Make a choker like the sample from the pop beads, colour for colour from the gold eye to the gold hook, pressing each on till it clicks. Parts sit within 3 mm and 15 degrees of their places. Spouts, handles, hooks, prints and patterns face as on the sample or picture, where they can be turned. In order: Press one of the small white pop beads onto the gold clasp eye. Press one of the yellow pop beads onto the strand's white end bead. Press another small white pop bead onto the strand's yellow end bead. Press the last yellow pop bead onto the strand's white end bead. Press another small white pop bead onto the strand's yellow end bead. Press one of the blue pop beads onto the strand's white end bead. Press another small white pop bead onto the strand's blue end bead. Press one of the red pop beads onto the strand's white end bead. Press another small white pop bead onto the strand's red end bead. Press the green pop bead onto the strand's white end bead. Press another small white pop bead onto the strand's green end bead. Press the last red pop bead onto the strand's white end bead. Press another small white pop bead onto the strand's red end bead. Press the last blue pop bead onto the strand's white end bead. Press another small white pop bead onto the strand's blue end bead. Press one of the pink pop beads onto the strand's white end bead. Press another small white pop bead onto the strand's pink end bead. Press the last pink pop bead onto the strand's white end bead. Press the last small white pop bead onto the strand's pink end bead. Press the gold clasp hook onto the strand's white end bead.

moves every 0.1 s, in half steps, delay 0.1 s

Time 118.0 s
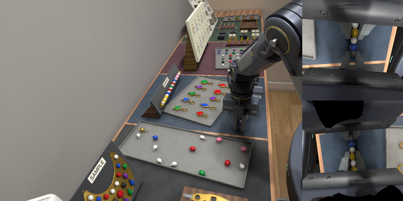C532 R565649430474583451412500548015e640561490 L559650418499600497587500451012e563541360

R490502475
hold
hold
R493500481 L509498515
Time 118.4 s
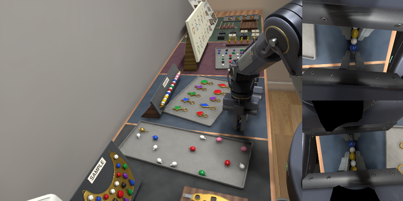C532 R565649429474584452412500548015e640561490 L559650419498600496587500451012e563542361

R497500488 L505500508
R498500494 L504500504
R500500496 L502500500
R502500498 L502500498504500498500
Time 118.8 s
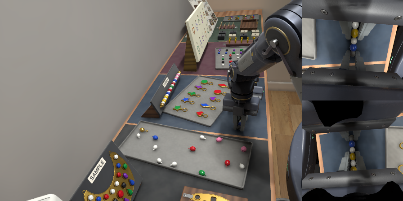C532 R565649429473582450412500547015e640562491 L559650419499600499587500451012e562541359

hold
L500498498
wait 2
R502500498500500500510 L500498498500500500511
R502500498500500500508
hold
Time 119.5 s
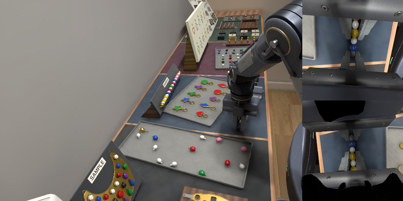C532 R565649429473582450412500547015e641562491 L559650419500600500587500451012e562541359

hold
hold
hold
L500494498
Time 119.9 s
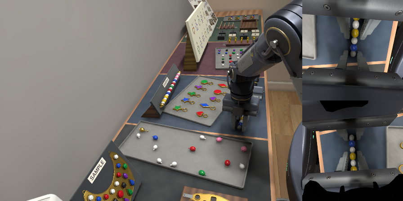C532 R565649429473582450412500547023e641562491 L559650419500600500587500451023e562541358

L500486496
R498498496 L497474492
R497498492 L493462483
R491498483 L485460479500490500500
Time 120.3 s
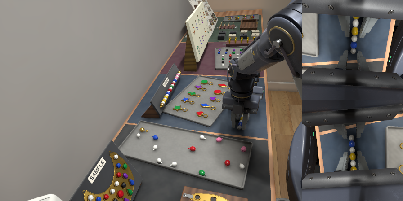C532 R565649429473582450412500547023e641562491 L558647418500600500587500451023e563541356

R488498475 L473472478500476500500
R486500471 L460486477500460500500
R486500469 L448494474500442500500
R488500475 L442498472500432500500
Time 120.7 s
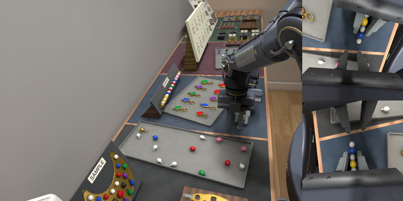C532 R562649424473582450412500547023e636562490 L552642413500600500595500470023e564539350

R493498483 L438498472500428500500
L436498471500426500500
R500498498 L438498472500426500500
L436500471500426500500
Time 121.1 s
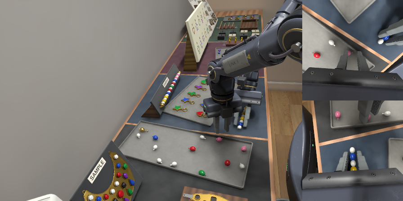C532 R561649422473582450412500547023e633561489 L539641408500600500598500521023e564539347

L436500471500426500500
L436500471500426500500
L438500472500426502500
L440502474500430502500
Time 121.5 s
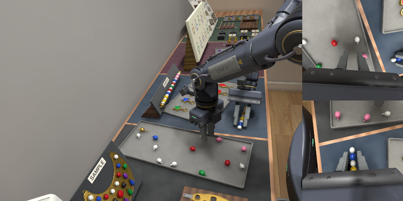C532 R561649422473582450412500547023e633561489 L526641402501600500574499567023e562539347

L448504476500438500500
L459504483500452500500
L477502488500472500500
L490500493500486500500
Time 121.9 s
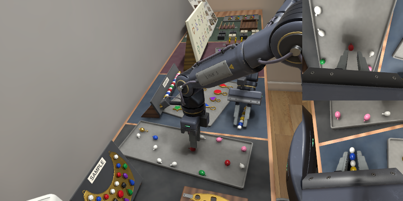C532 R561649422473582450412500547023e633561489 L516642398501600500542500591023e560540349

L498498498
hold
hold
hold
hold
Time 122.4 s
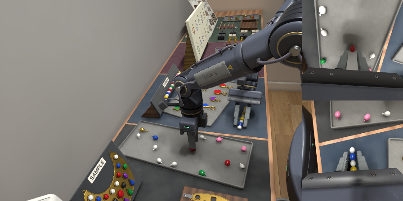C532 R561649422473582450412500547023e633561489 L515642397501600500539500592023e560541349

L500506498
L500516498
L500526498
L502532498500502500500
L502526498
